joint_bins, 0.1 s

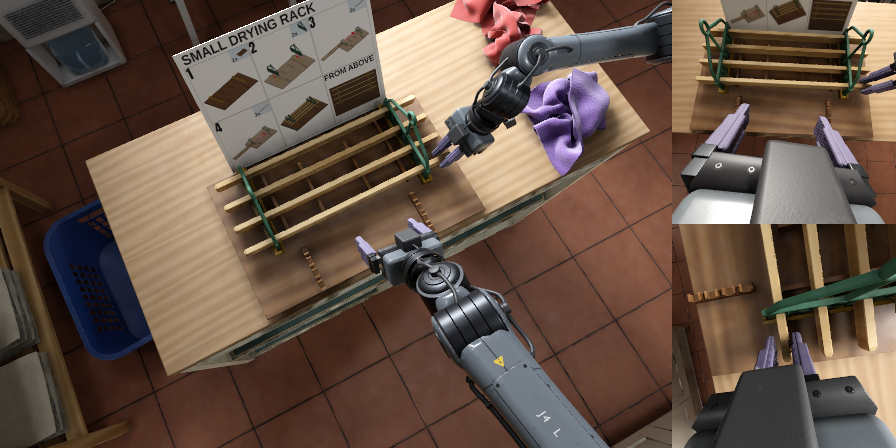R joints 32 4 -49 73 -55 -51 43, 485 93 938, 21 37 -91, 88 -48 1, 24. L joints 76 86 -103 116 -25 -8 73, 484 367 1090, 57 -32 -76, -57 -82 -9, 94. Torso joints 762. Base. Camera 451 585 1880, 15 -23 -96, -83 -56 0

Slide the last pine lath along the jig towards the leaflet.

126 129 135 139 111 121 140 174 128 128 128 128 128 128 128 255 128 128 128 128
